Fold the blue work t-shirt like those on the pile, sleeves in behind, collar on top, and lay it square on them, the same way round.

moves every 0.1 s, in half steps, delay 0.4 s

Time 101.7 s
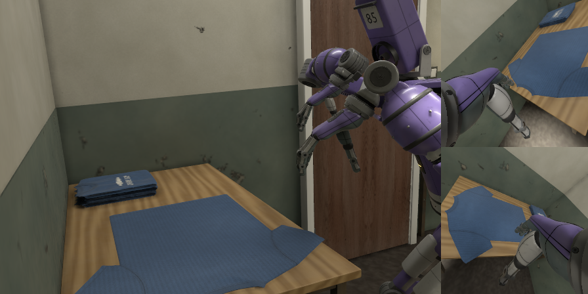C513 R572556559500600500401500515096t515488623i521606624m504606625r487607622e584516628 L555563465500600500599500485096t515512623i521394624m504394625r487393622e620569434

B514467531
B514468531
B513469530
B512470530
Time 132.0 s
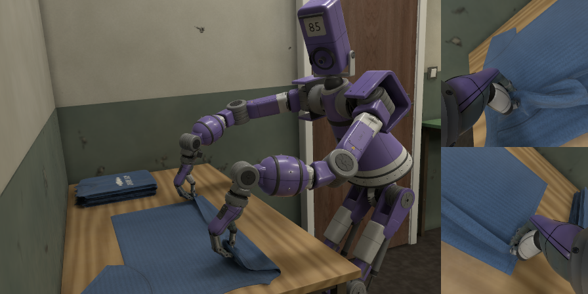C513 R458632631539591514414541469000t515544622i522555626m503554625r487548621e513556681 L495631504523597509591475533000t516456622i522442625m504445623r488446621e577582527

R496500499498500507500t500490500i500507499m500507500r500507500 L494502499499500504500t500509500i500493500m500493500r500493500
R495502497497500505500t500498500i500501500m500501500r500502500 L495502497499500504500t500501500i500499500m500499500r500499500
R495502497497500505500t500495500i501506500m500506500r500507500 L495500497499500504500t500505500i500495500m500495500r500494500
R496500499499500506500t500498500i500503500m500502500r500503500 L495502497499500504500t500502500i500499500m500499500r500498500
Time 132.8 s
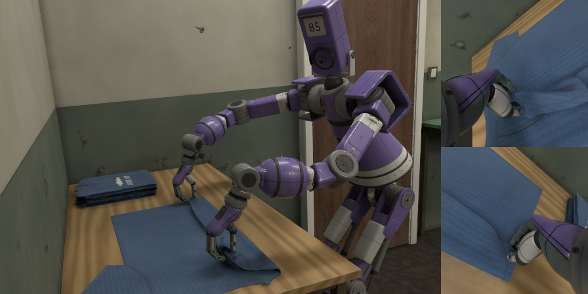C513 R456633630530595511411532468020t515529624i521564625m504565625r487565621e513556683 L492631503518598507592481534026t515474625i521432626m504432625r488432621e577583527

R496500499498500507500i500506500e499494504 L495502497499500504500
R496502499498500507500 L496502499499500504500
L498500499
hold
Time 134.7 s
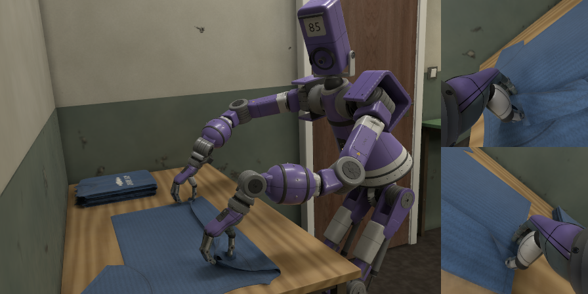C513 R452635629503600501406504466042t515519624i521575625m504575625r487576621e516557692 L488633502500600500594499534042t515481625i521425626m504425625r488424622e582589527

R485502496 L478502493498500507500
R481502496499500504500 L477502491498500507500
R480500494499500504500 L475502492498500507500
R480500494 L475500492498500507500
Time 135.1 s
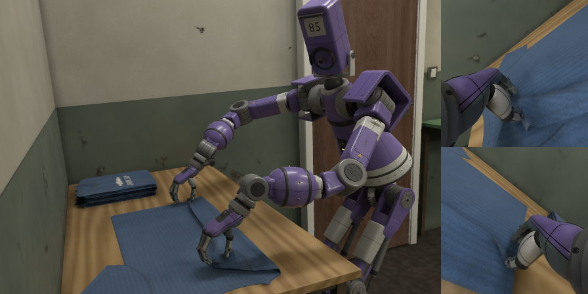C513 R450635629495600498406495466042t515518624i521575625m504575625r487576621e517558694 L485634500493600497594508534042t515481625i521425626m504425625r488424622e583590527

R480500493499500502500 L473500490498500507500
R480502493499500504500 L475500492497500505500
R480500494499500504500 L478498493498500507500
R482498494499500504500t501501500 L480496493498500507500
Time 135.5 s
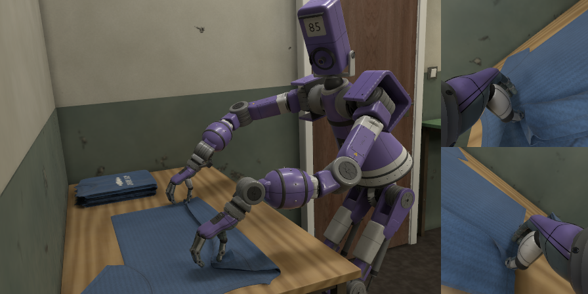C513 R446635627492600497406492466042t515518624i521575625m504575625r487576621e516559690 L479634498487599495593514534042t515481625i521425626m504425625r488424622e578588530

R482498492497500505500 L480494493498500507500
R482496492497500505500 L482490494498500507500
R482494494 L484488494498500507500
R486490495 L488486495498500507500
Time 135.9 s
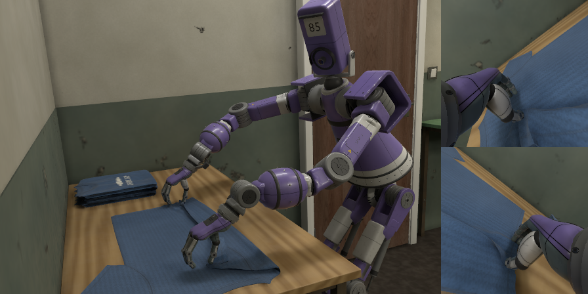C513 R442635626490599497407490466042t515518624i521575625m504575625r487576621e515560688 L474634497483598494592518534042t515481625i521425626m504425625r488424622e574585531

R489486497t499501500 L491484496
R491480496t499500500 L495480497499500502500
R491474496 L496476499499500502500
R493470496 L498476499499500502500
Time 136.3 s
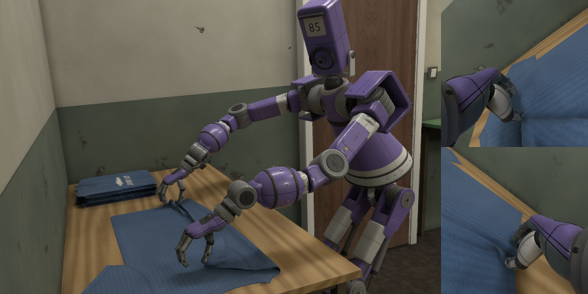C513 R438634625488599495407487466042t516518624i521575625m504575625r487576621e515561685 L470632495478597492591523533042t515481625i521425626m504425625r488424622e571582532

R495466495 L498472499499500502500
R495466497 L498474500
R496468499 L500474500500500502500
R498470499 L500476498
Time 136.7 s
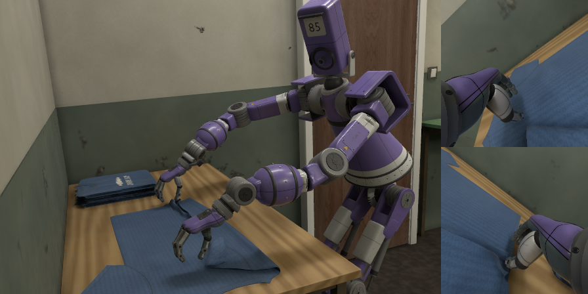C513 R435630624487599495407487466041t515519624i521575625m504575625r487576621e514559684 L468628494476597491591526533042t515481625i521425626m504425625r488424622e571582532

R498474499 L500480500
R500484500 L500488500
R500496500 L500496500
hold
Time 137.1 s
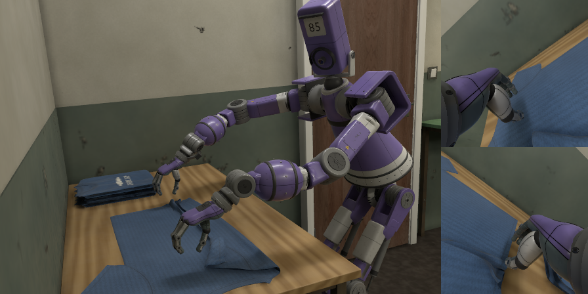C513 R434622623487599495407486466041t515519624i521575625m504575625r487576621e514554685 L468621494474596491590528533042t515481625i521425626m504425625r488424622e572581530

hold
R515502504503500495500
R529502509505500488500
R538504513504500485500e502482516
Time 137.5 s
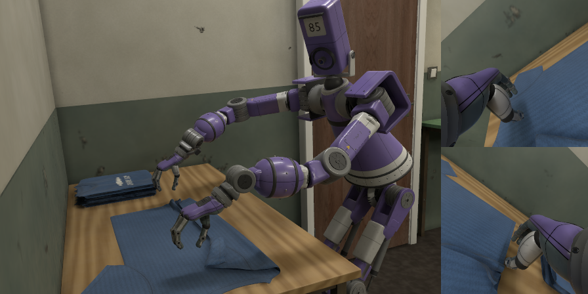C513 R434619623487599495407486466041t515519624i521575625m504575625r487576621e513553685 L468619494474596491590528533042t515481625i521425626m504425625r488424622e572581530

R545506516506500482500
R545510516508500482500
R547512515507500480500
R545516516507500480500
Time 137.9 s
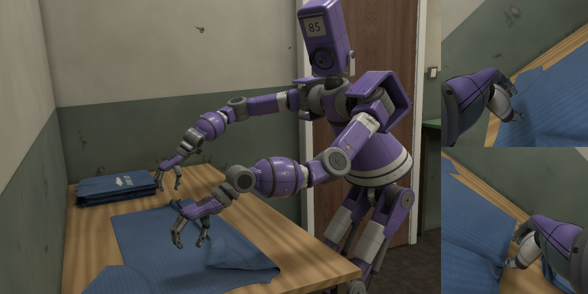C513 R437619624491600497406491466041t515519624i521575625m504575625r487576621e514553687 L468619494474596491590528533042t515481625i521425626m504425625r488424622e572581530

R538518513506500482500
R531522511504500485500
R527524508505500486500
R520526507505500488500
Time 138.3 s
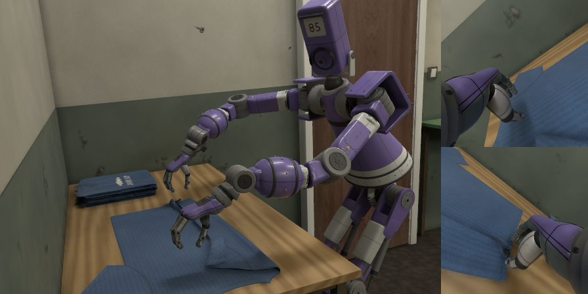C513 R449622628507600503406507466041t515519624i521575625m504575625r487576621e515550691 L468619494474596491590528533042t515481625i521425626m504425625r488424622e572581530

R518528506503500489500
R514530505502500491500
R509528504502500493500
R505526503
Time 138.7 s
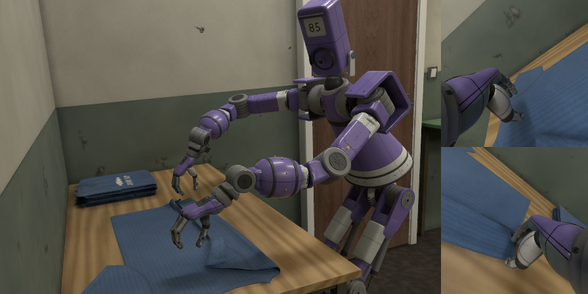C513 R455626630516598506407518466041t515519624i521575625m504575625r487576621e515551692 L468619494474596491590528533042t515481625i521425626m504425625r488424622e572581530

R502520500501500498500
R500512500
R502504500
R504502501i500501500
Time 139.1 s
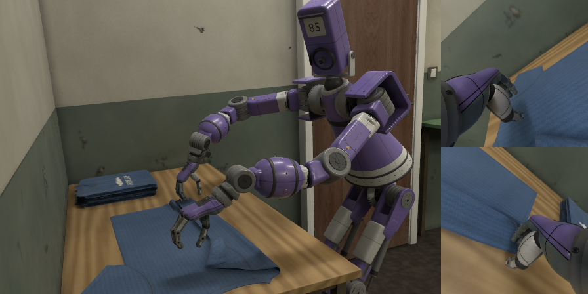C513 R459632631523597508409525467041t515519624i521575625m504575625r487576621e515553690 L468619494474596491590528533042t515481625i521425626m504425625r488424622e572581530

R509502502
R511502503
R514502505
R515502504
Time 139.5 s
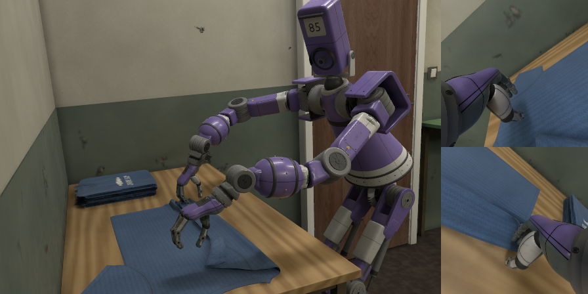C513 R459635631524597509409526467041t515519624i521574625m504575625r487576621e515554689 L468619494474596491590528533042t515481625i521425626m504425625r488424622e572581530

R515502504
R518502506
R518502506
R518502506
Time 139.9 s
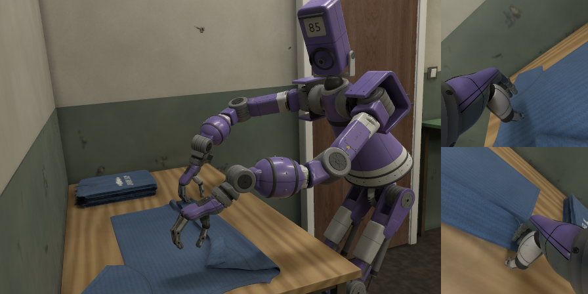C513 R461635632524597509409526467042t515519624i521575625m504575625r487576621e515554691 L468619494474596491590528533042t515481625i521425626m504425625r488424622e572581530

R518502506
R518502506m500501501
R517502504
R515502504
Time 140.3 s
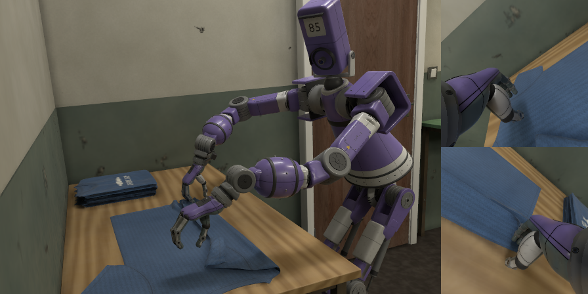C513 R465635633524597509409526467042t515519624i521575625m504575625r487576621e516554694 L468619494474596491590528533042t515481625i521425626m504425625r488424622e572581530

R515502504
R513502503
R511502503
hold
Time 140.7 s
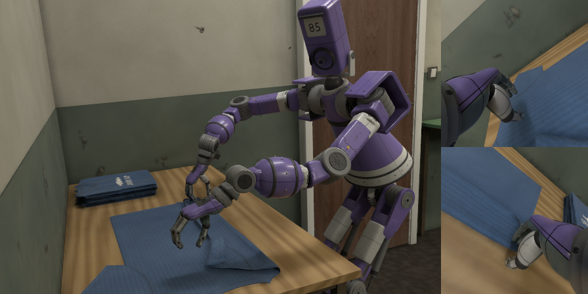C513 R468635634524597509409525467042t515519624i521576625m504576626r487576621e517553697 L468619494474596491590528533042t515481625i521425626m504425625r488424622e572581530

Rm500500499
hold
Ri501499501
hold
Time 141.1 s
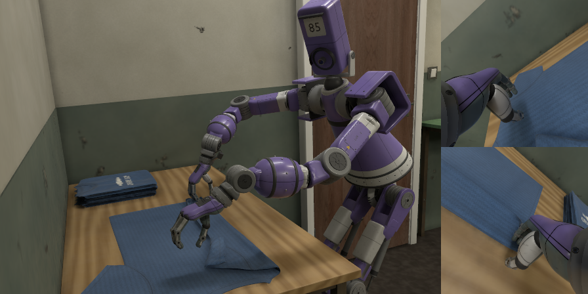C513 R471635635524597509409526467042t515519624i521576625m504576626r487576621e518553699 L468619494474596491590528533042t515481625i521425626m504425625r488424622e572581530

Rt500498500i501501500m500502500r500502500 Lt500502500i500499500m500499500r500498500
R500494500500500500500 L508502492501498498500t500507500i500493500m500493500r500493500
R500486500i500502500 L517504486503496495500t500512500i500488500m500488500r500488500
R500476500499500502500 L526504479502494493500
R500470500499500504500 L531504476504492491500
R498468500499500504500 L533504474505492488500
R498466500497500505500e505480511 L534506471505492488500
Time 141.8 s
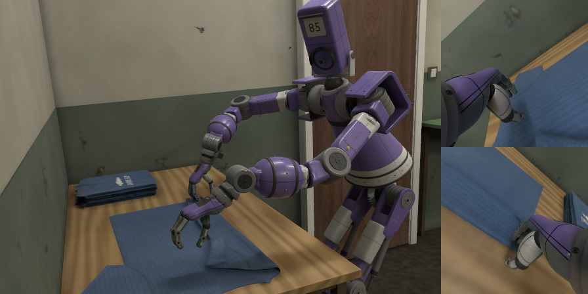C513 R471634635524597509409526467044t515517624i522576626m504577625r487577621e518553699 L468619494475596491590527534046t515484625i521423626m504422626r488422622e573581529

R496464501498500507500 L538506468505492488500
R496464499498500507500 L540506468505492488500
R492464500498500509500 L540508468505490488500
R490466500496500509500 L536504471505492488500
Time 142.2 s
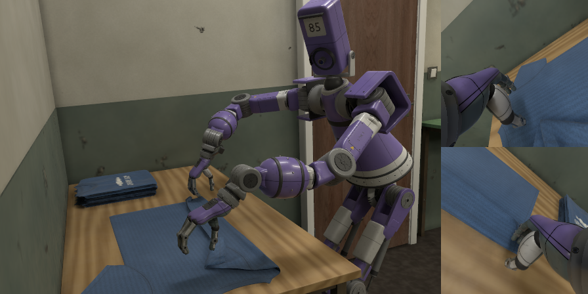C513 R471627635521597508408522467046t515517624i522578626m504577625r487578621e519549702 L476620488483598493590519540066t515494625i521413626m504413625r488412622e576581526

R489468498496500507500 L534504471505492488500
R491472498498500507500 L531504474504492491500
R492478500498500507500 L526504479502494491500
R494482499498500507500 L521504483502496493500
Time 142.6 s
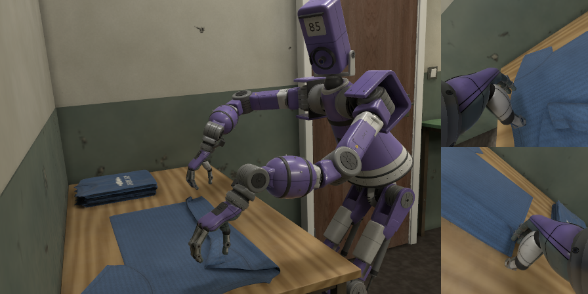C513 R469619635515599506407516466046t515517624i522578626m504577625r487578621e521546704 L485622481492600497588509547066t515494625i521413626m504412625r488412622e579579523

R496488499 L512502491
L503502497501500498500
hold
hold
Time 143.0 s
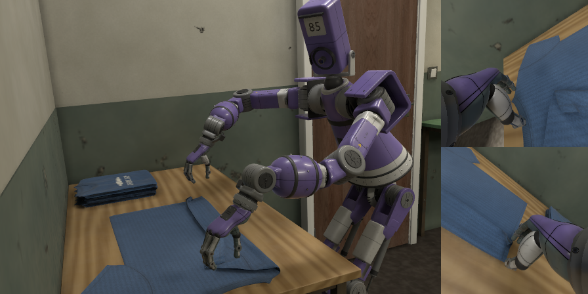C513 R467614634510599504406511466046t515517624i522578626m504577625r487578621e521545706 L491622476498600499586502551066t515494625i521413626m504412625r488412622e580578521

L500500502
R501502498
R503504495495502497500
R504504491492506492500
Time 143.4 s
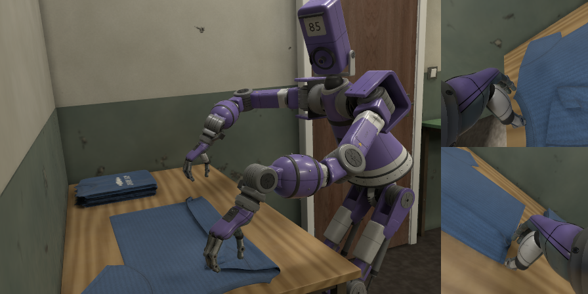C513 R467613634508600503406509466046t515517624i522578626m504577625r487578621e522545706 L493623475500600500586500551066t515494625i521413626m504412625r488412622e579577521

R505506486488512486500
R510508481484516483500e497500495
R511510477479518480500e497500495
R509508471475522475500e496504493
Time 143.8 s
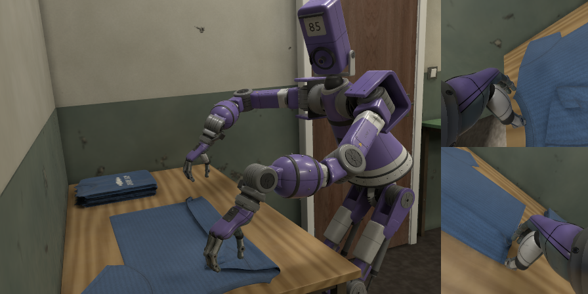C513 R467613634509600502406509466046t515517624i522578626m504577625r487578621e522545706 L493623475500600500586500551066t515494625i521413626m504412625r488412622e580578521

R510504465473528472500e493506487
R509502459467534467500e493506487
R506498455464536463500e493508487 Le503496495
R501492452462540460500e492510483
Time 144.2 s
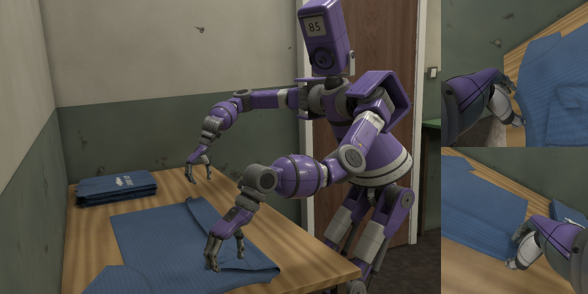C513 R469615629521597488405518475046t515517624i522578626m504577625r487578621e521546705 L493623475500600500586500551066t515494625i521413626m504412625r488412622e580578521

R494486448461546458500e491512481
R489480445458550453500e494514485
R483470438451554450500e494516483
R477456431446556447500e493520481
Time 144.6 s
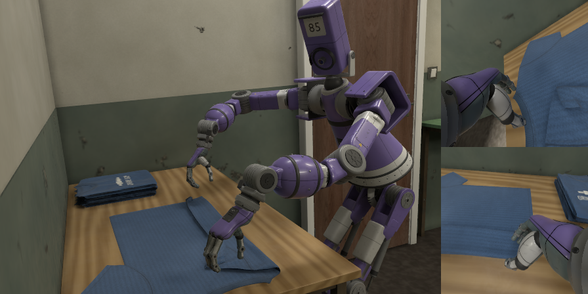C513 R472614619537583458408538492046t515517624i522578626m504577625r487578621e519547702 L493623475500600500586500551066t515494625i521413626m504412625r488412622e580578520

R474442426439556443500e496524483
R472426425431558436500e496530483
R462410429425558430500e500536484
R455408443424558424500e500538484
